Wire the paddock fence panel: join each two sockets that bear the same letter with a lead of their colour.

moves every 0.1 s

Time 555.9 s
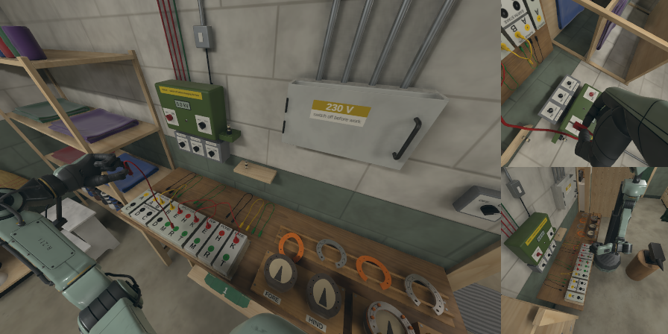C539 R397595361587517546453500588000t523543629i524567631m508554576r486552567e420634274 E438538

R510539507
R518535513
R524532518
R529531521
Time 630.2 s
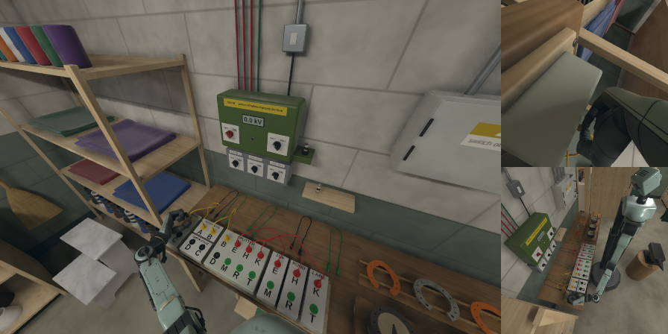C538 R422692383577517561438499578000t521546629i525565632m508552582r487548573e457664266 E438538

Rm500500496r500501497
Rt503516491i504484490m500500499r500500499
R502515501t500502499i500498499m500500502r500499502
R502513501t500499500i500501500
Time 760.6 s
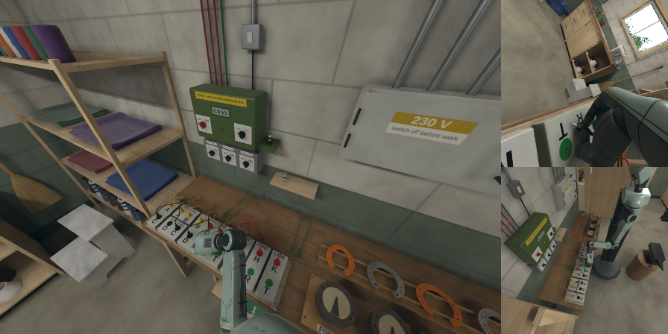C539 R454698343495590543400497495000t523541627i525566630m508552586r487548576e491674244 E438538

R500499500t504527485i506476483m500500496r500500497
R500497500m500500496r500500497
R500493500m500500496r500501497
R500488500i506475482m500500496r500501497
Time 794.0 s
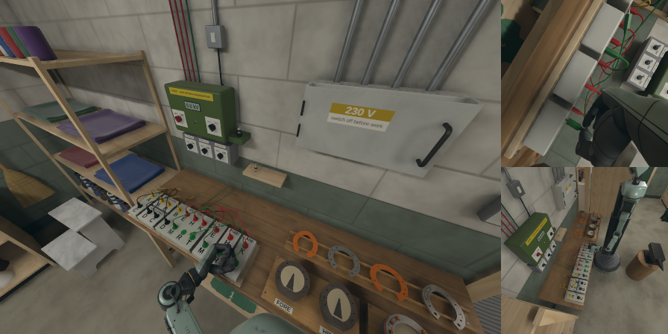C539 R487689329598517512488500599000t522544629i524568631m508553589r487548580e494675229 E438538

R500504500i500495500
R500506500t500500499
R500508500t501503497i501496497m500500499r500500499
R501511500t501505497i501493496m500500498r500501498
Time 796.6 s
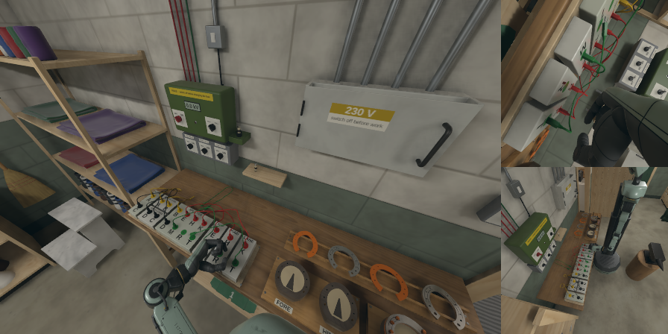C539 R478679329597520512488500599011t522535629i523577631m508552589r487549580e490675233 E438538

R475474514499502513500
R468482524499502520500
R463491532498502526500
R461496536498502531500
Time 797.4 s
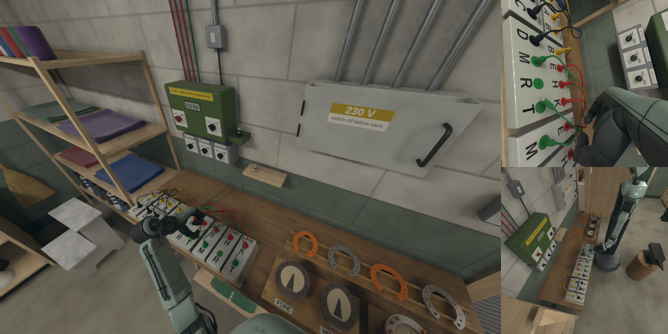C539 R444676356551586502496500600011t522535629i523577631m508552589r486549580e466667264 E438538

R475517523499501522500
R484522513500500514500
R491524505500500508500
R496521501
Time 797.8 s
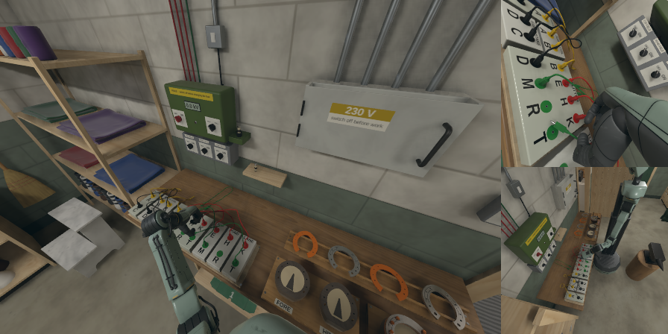C539 R436685361535594500497501600011t522535629i523577631m508552589r486549580e466666267 E438538

R499514499501500501500
R500507499
hold
hold
hold
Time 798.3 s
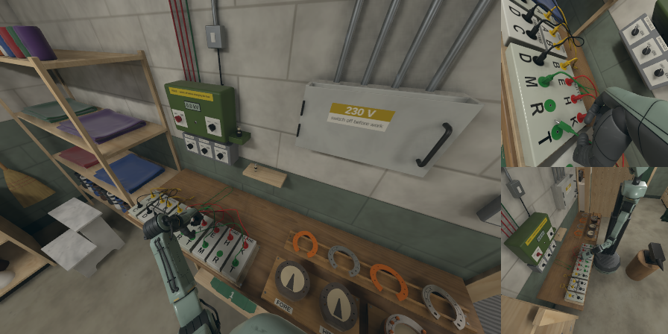C539 R436688361534594501497500600011t522535629i523577631m508552589r486549580e467667266 E438538

R497505499500501499500
R494510499500502498500
R492514499500502497500
R492517499500501496500
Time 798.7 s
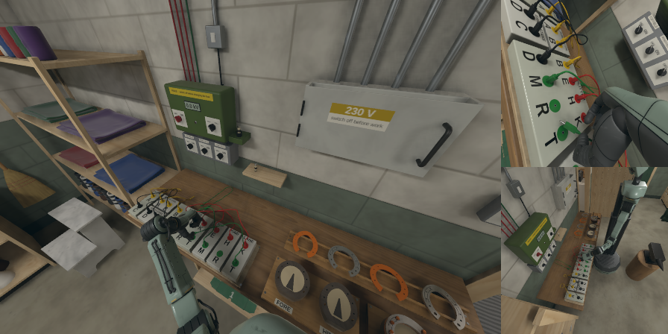C539 R434692361537593500499500600011t522535629i523577631m508552589r486549580e466666266 E438538

R495515499
R498511499
R500508500
R500506500
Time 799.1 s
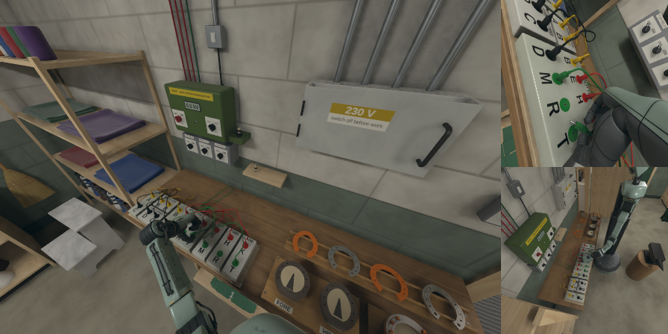C539 R433697361539592500499500600011t522535629i523577631m508552589r486549580e465666265 E438538

R500503500
hold
hold
Rt500502500i500498500
R500500500500501500500t500505500i501495500
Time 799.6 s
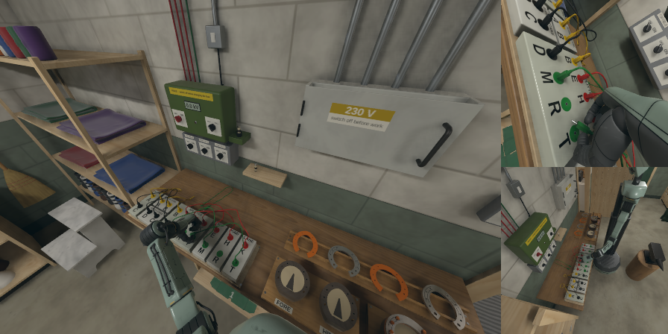C539 R433698361539592500500500600009t522536629i523576631m508552589r486549580e466667265 E438538

Ri501495500
R500500500500500500500i501495500
Ri500495500
Rt500501500i500495500
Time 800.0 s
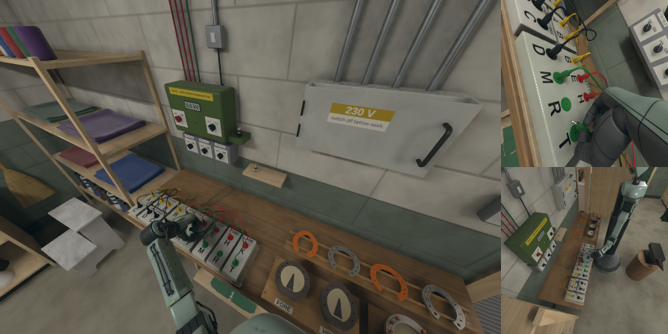C539 R433698361539592500500500600002t522540629i524570631m508553589r486549580e466666265 E438538

Rt500502500i500495500
Rt500504500i501495500
Rt500500499i500499499
Rt501511494i502490493m500500498r500500498
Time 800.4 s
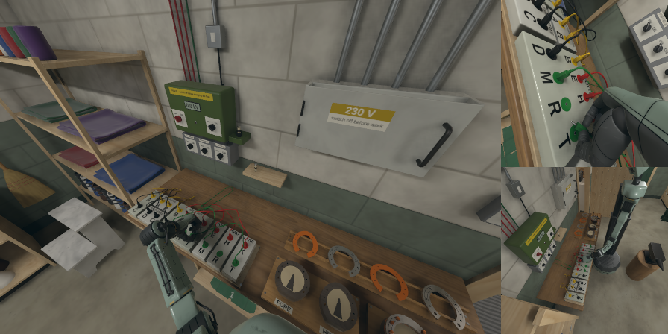C539 R433698361539592500500500600000t522541629i524568631m508553589r486549580e466666265 E438538

Rt503521487i504481486m500500496r500500496
Rt504528483i506475482
Rm500500496r500500496
R500499500i506474481m500500496r500500497
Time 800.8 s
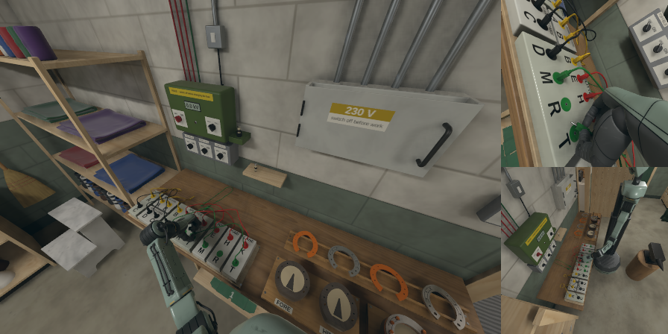C539 R433698361539592500500500600000t522542628i525567631m508553584r487549575e466666265 E438538

R500497500t505527483m500500496r500500497
R500493500m500500496r500501497
R500487500
R500479500m500500496r500501497
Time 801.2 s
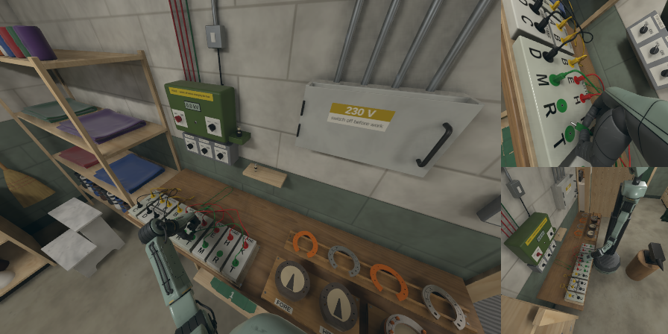C539 R433694361539592500500500600000t522542629i524567631m508553580r486550571e465666265 E438538

R500471500500499498500
R499466499501497495500m500501497r500501497
R498465498503495491500
R496468497505492485500
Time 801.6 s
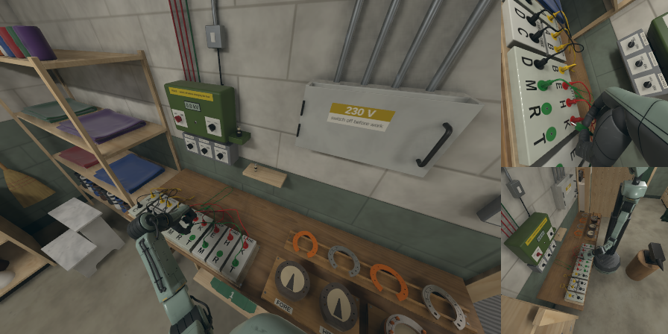C539 R433678360548588506494496600000t522543629i524567631m508554576r486551568e462664267 E438538

R495472497507489480500r500501499
R495475497508487477500
R496480496508486476500
R497489496508486475500
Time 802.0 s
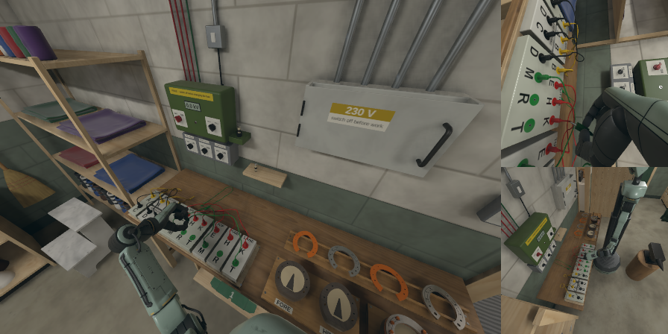C539 R432667360571565528471491595000t522542629i524567631m508554576r486552567e459665263 E438538

R497497496508486475500
R497505496508486476500
R498511496508486477500
R499514496507487479500
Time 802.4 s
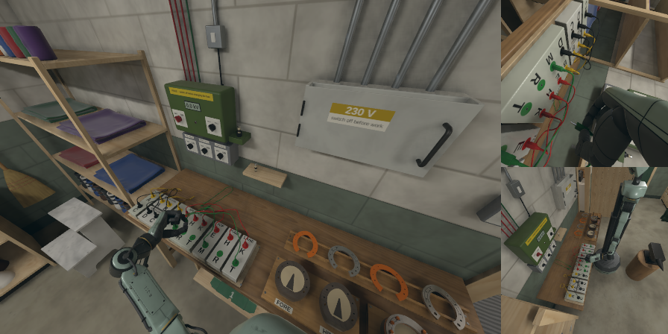C539 R431668359581532550449495586000t522542629i524567631m508554576r486552567e465669254 E438538

R500512497506489482500
R500508498505493487500
R500505499503496492500
hold
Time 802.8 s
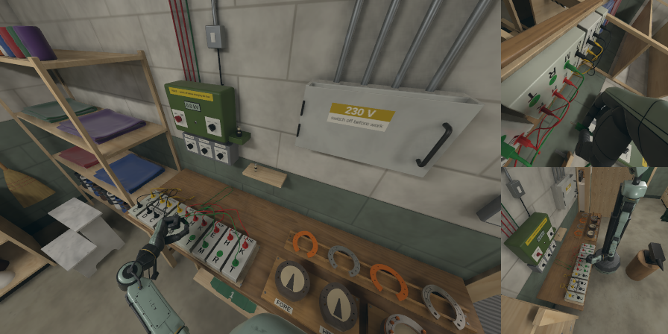C539 R431671359579514559440499580000t522542629i524567631m508554576r486552567e470672248 E438538

R500501500500499499500
hold
hold
hold
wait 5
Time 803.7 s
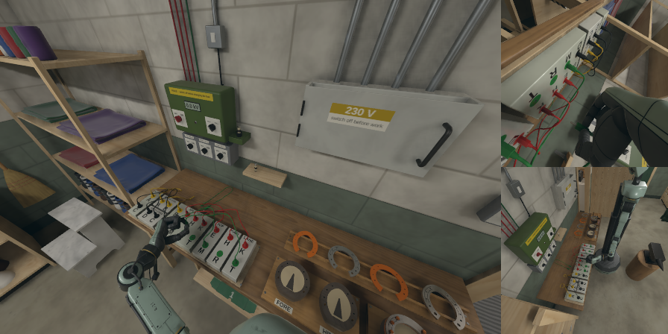C539 R431671359579514560440499580000t522542629i524567631m508554576r486552567e471672248 E438538

hold
hold
R500506500
R500514500
R500526500501500500500
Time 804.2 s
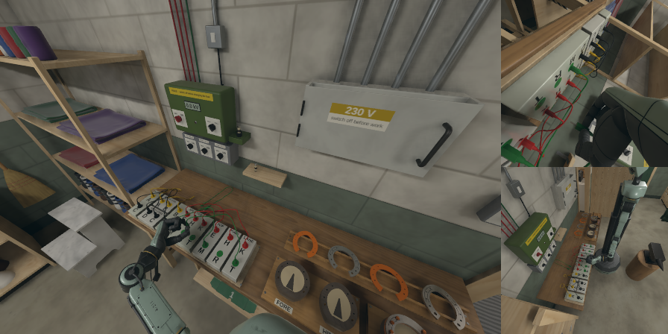C539 R431675359579514560440499580000t522542629i524567631m508554576r486552567e471672248 E438538

R500534500
R499535500501500500500
R499530500
R500522500
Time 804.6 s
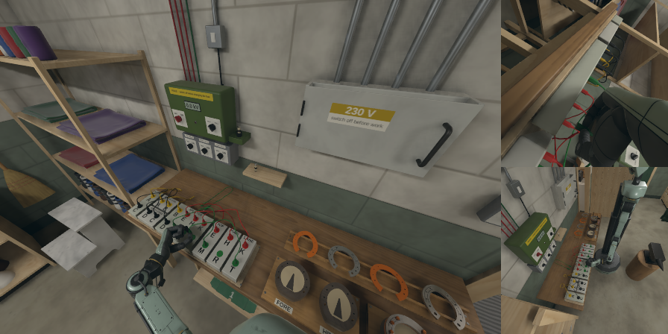C539 R431690359579513560440498580000t522542629i524567631m508554576r486552567e471672248 E438538

R500515499
R500508499
R500504500
hold
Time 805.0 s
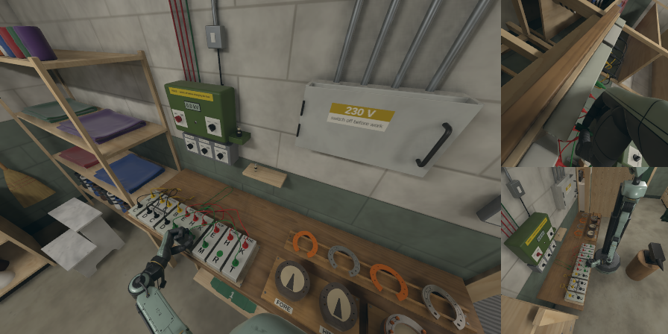C539 R430693359579513560440498580000t522542629i524567631m508554576r486552567e471672248 E438538

hold
hold
R500503500
R500505500
R500505500
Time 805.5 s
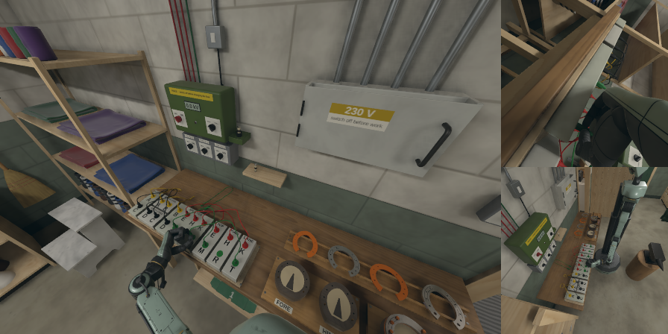C539 R430694359579513560440498580000t522543629i524567631m508554576r486552567e471672248 E438538

R500505500t505526483i507474479m500500499
R500504500
hold
hold
R500502500t504523487i506477483
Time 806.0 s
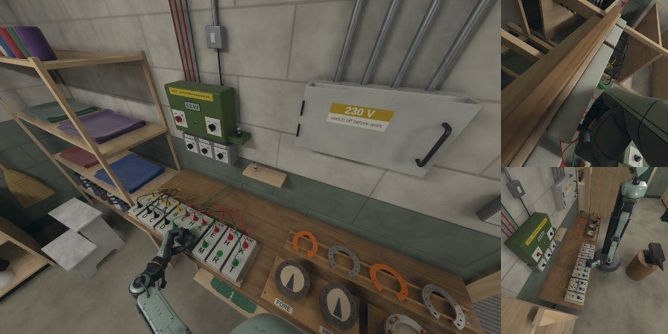C539 R430694359579513560440498580000t522542629i524567631m508554575r486552567e471672248 E438538

R500501500t501510495i502489494
R500501500500500500500t500499500i500499500
Ri500501500
Rt500499500
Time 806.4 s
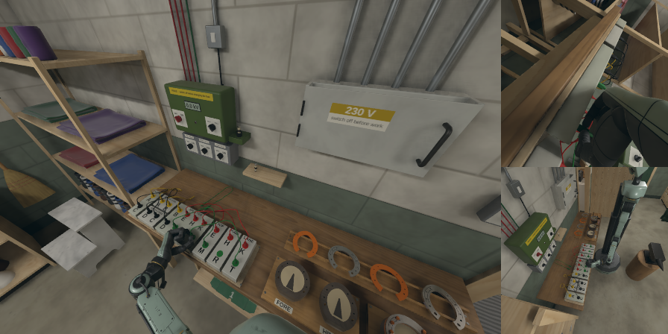C539 R430694359579513560440498580001t522541629i524568632m508554575r486552567e471672248 E438538

R501499500t500499500i500502500
R501494500498500501500t501497500i500503500
R501490500496500503500t500496500i499504500
R500487500497500502500t500498500m500499503r500499502
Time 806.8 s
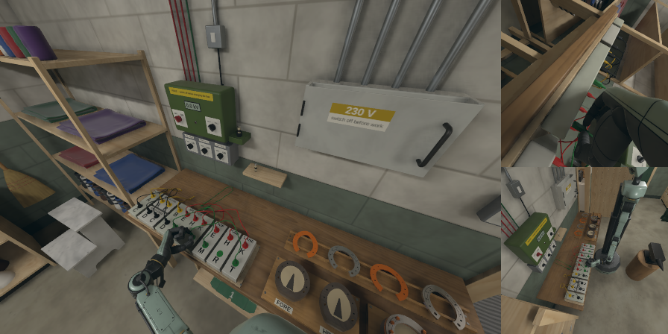C539 R431691359579517559440499580006t522538629i524572632m508554575r486552567e472672248 E438538

R500488500t500501500i500502499m500499507r500499506
R500492500i500501499r500499506
Rm500500507r500499507
Rm500500507r500499506
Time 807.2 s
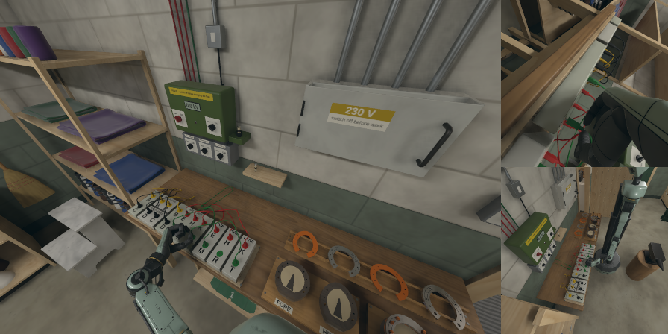C539 R431689359579517559440500580004t522539629i524573631m508552584r487550575e472672247 E438538

Rm500500506r500498505
Rt500502500i500498500m500500504r500499503
R499501500t500505500i501495500
R499502500r500500501
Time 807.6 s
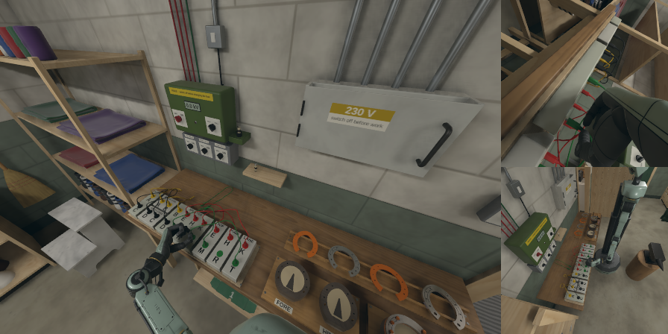C539 R431689359579517559440500580000t522543629i524570631m508552589r487548579e472672248 E438538

R500502500t500504500i501495500
Rt500503500i500495500
R501504500t500503500i500495500
R500507500t500504500i500496500
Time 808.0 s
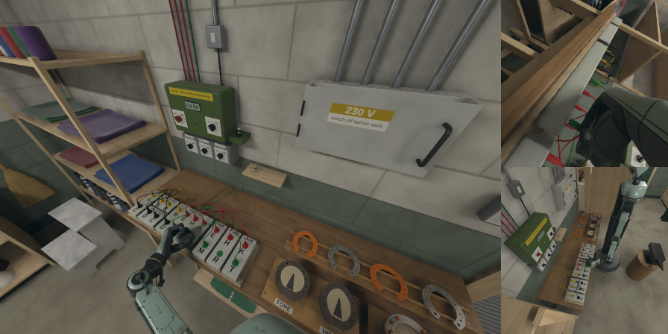C539 R431690359579517559440499580000t522546629i525565632m508552589r487548580e472672248 E438538

R500509500t501504497i501495497r500500499
R500512499t502514491i503485490m500500497r500500497
R501515500t505523484i506477482m500500496r500500496
R501516500t505526481i506474479
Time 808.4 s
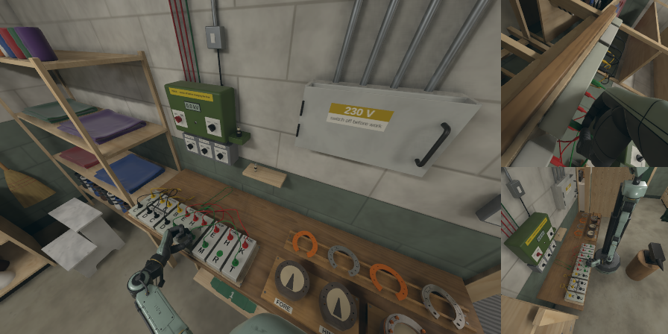C539 R430692359579517559440498580000t522546629i525566632m508552586r487548576e471672249 E438538

R501515500t505528481i506473479m500500496r500500497
R501515501498500500500m500500496r500500497
Rm500500496r500500497
Rm500500496r500501497
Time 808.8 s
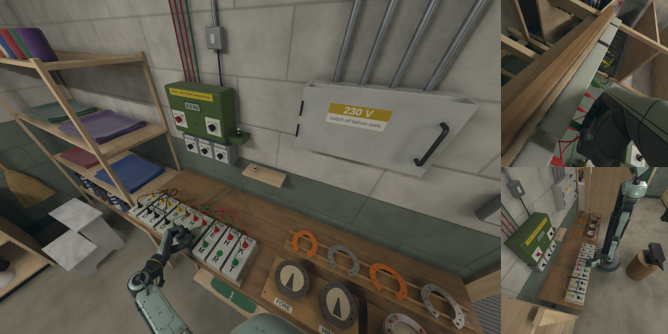C538 R430692360578517560440498580000t521546629i525565632m508553581r487549573e470672249 E438538

R501514501t504522486i505479485m500500498r500500498
Rt501508496i501492496m500500501r500500501
R501512501t500499500i500500501
R501509501i500501500m500500502
R501506501t500498500
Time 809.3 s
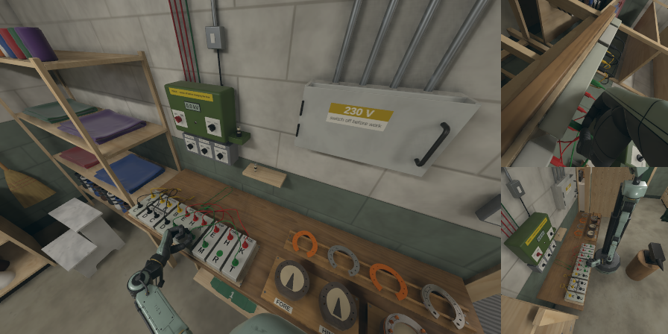C539 R430691359578518559440498580000t521546629i525565632m508552582r487549573e471672249 E438538

R502502501t500498500i500502500
R501499501t500496500i499505500
R501497501t500494500i499510500m500500502r500500502
R500495500t501492500i499512499m500499504r500500504
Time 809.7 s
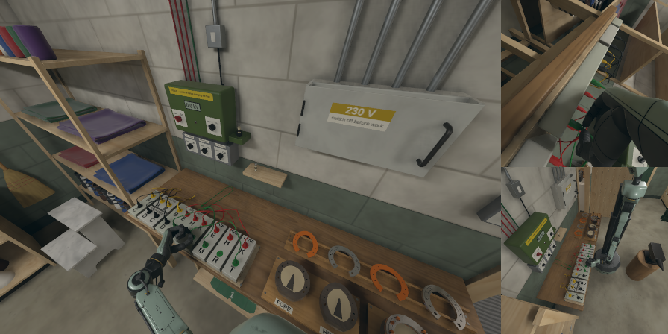C539 R431691359579518559440500580001t521542629i524571632m508552582r487549574e472672247 E438538

R498496498t501492500i499508499m500499504r500500505
R495495496t501496499i500503499m500500505
R492491494r500500502
R489486492r500500501
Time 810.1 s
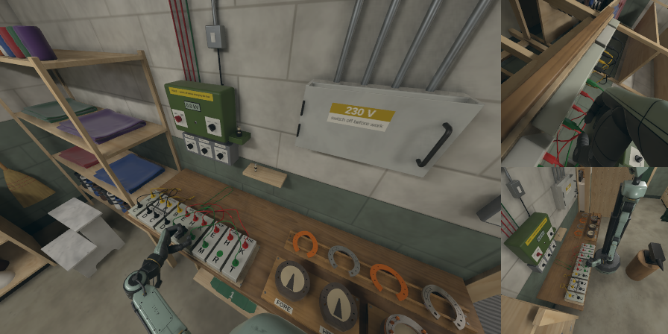C539 R429688357579518559440500580011t522535629i524578630m508552588r487549579e471672247 E438538

R488477493500500501500
R490469497499501503500r500500501
R494468509496503509500m500500501
R498471524494504516500
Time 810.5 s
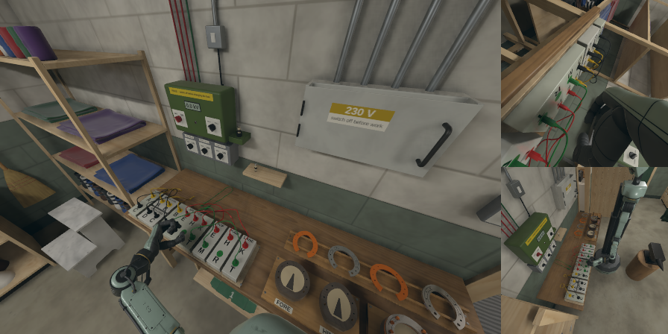C539 R424676357578525557441498581011t523535628i524578630m508552589r487549580e467671250 E438538

R505480541491506524500
R510488554488507531500
R513492558487507534500
R513495557488507535500
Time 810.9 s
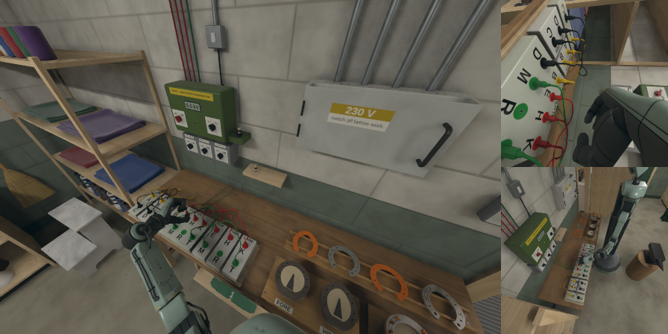C539 R427671378564565542453489588011t523535628i524578630m508552590r487549580e461664267 E438538

R514496556488507534500
R515497556488507534500
R515498555489507533500
R514499552489507530500
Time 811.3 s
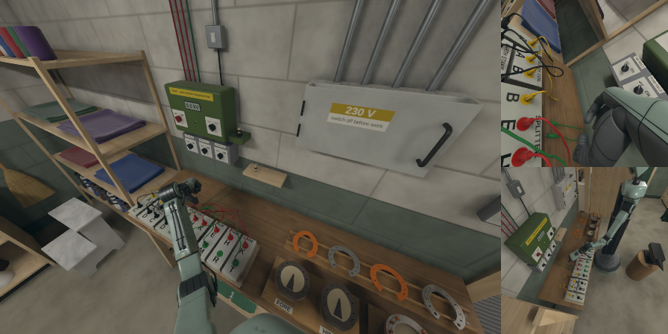C539 R432671402526594521471487595011t523535628i524578630m508552590r487549580e464653290 E438538

R512499542491506525500
R509499528495504518500
R505501515498502510500
R501501505
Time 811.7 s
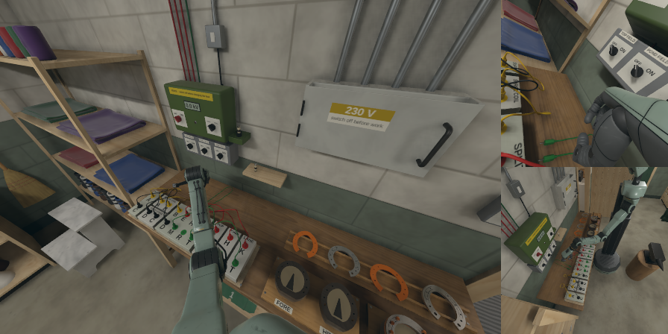C539 R434671415500599510480490597011t523535628i524578630m508552590r487549580e469644302 E438538

hold
hold
R500501500
R500500500500500501500
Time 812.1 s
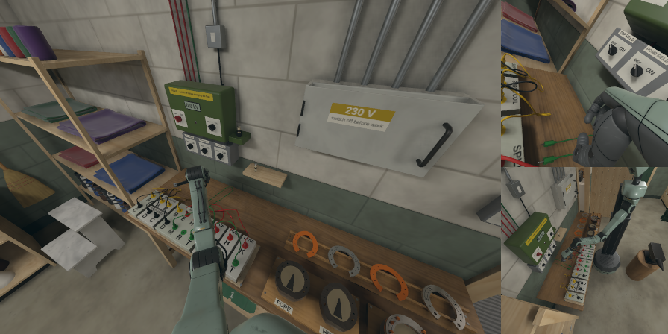C539 R434671415500599511480489597011t523535628i524578630m508552590r487549580e469644302 E438538

R500500500
B495500500
B487500500
B484500500
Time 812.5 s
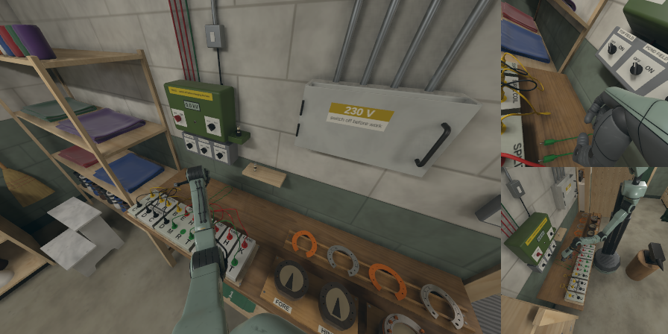C539 R435671415499599510480490597011t523535628i524578630m508552590r487549580e471644302 E438538

B490500500
hold
hold
hold
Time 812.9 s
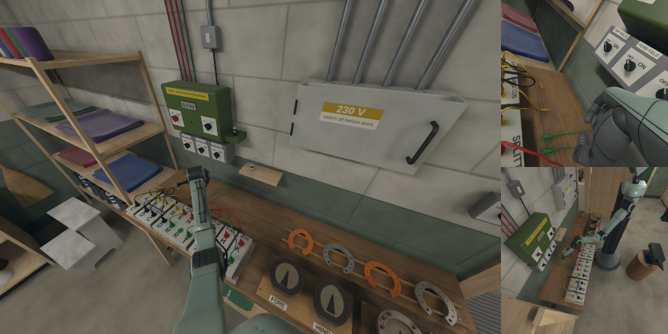C539 R434671415499599511480489597011t523535628i524578630m508552590r487549580e470644302 E438538

hold
hold
hold
hold
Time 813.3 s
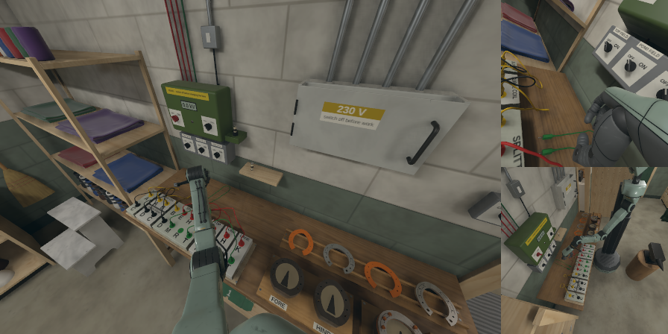C539 R434671415499599511480489597011t523535628i524578630m508552590r487549580e469644303 E438538

hold
hold
R501504500
R500511500
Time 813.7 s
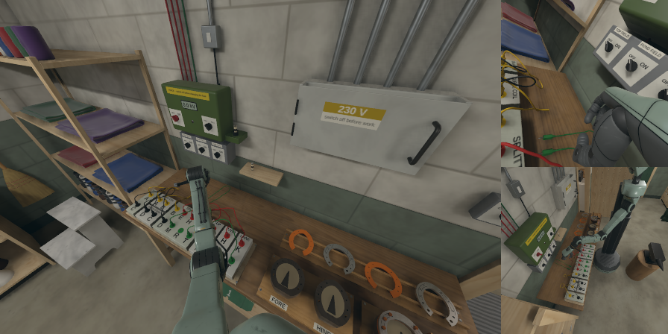C539 R434672415499599511480489597011t523535628i524578630m508552590r487549580e469644302 E438538

R499523501
R499533501
R500540501
R500543502
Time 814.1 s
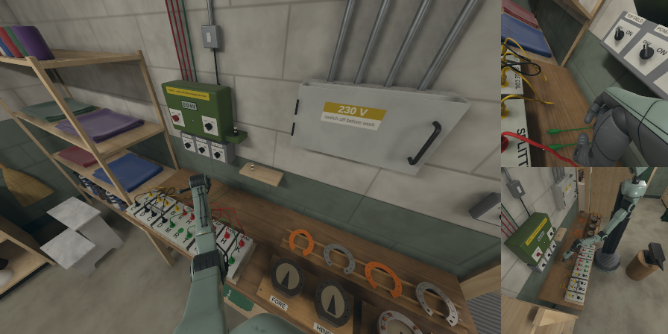C539 R434685416499599510480490597011t523535628i524578630m508552590r487549580e470646300 E438538

R500540502
R500535501
R500525501501500499500
R500515501
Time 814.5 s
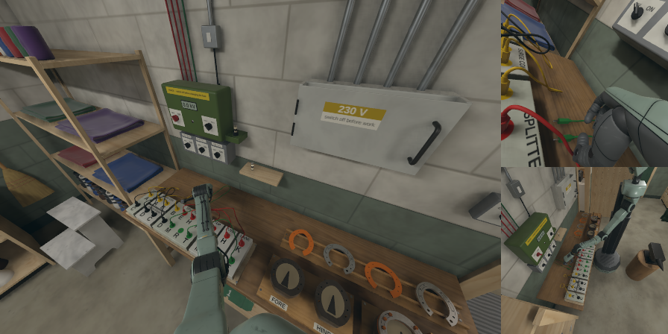C539 R434701417500599510480490597011t523535628i524578630m508552590r487549580e470647300 E438538

R500506500
hold
hold
hold
hold
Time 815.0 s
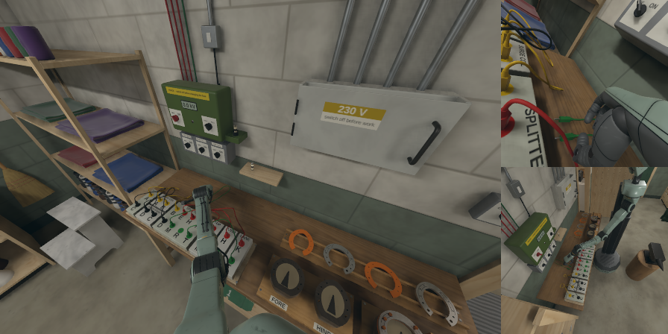C539 R434702417500599511480489597011t523535628i524578630m508552590r487549580e470647300 E438538

R498505498
R495511496499499500500
R494516494499498500500
R494517495500498501500
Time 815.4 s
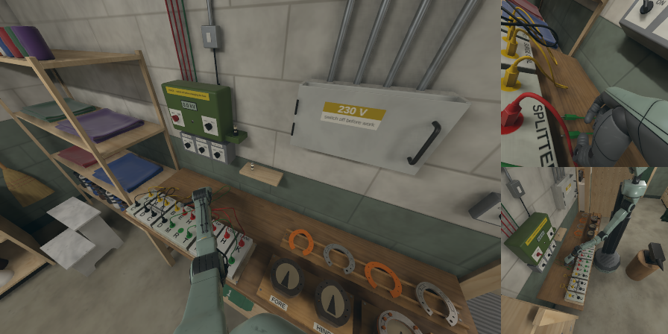C539 R432707415500599510479490597011t523535628i524578630m508552590r487549580e470647299 E438538

R496516496
R499511498
R500508499
R500506500
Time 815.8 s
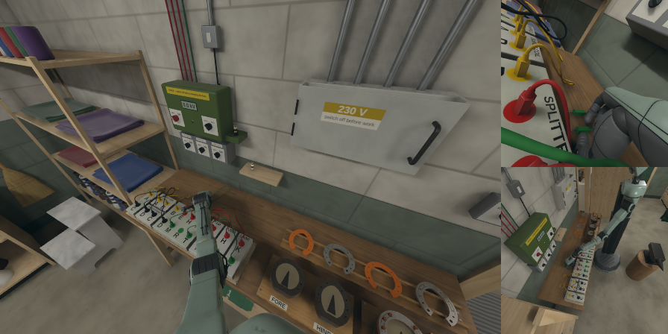C539 R431712414499599510478490597011t523535628i524578630m508552590r487549580e469647299 E438538

hold
Rt499500501
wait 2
Rt500503500i500497500
Rt500505499i500495500
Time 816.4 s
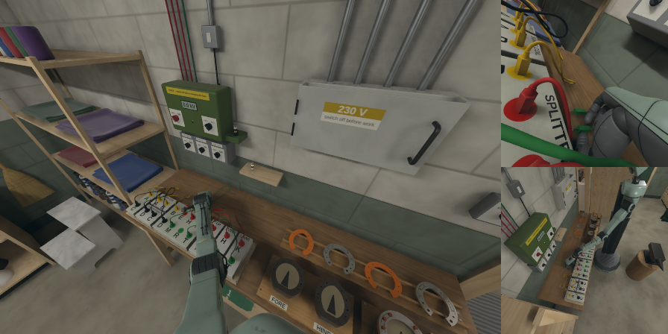C539 R431713414499599510478490597009t522536629i524577630m508552590r487549580e469647299 E438538

hold
Ri501495500
Rt500501500i501495500
Rt500501500i501495500
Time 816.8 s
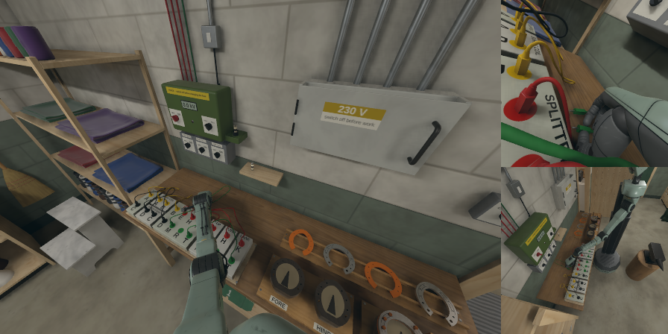C539 R431713414499599510478490597003t522539629i525571631m508552590r487549580e469647299 E438538

Rt500502500i500495500
Rt500503498i500496498m500500499
Rt502515493i503486492m500500497r500500497
R500501500t503525486i505477484m500499496r500500496
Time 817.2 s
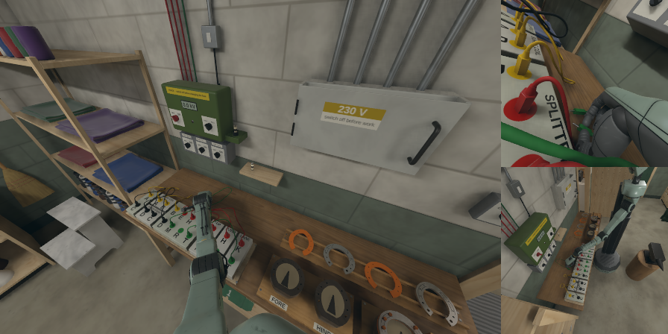C539 R431713414499599510478490597000t523542628i527568631m508552588r487549578e469647299 E438538

R500500500t504527484i505475482m500500496
R500498500i503474482m500500496r500500497
R500494501t504527484i505474481m500500496r500500497
R500487503t504527483i506473480m500500496r500500497
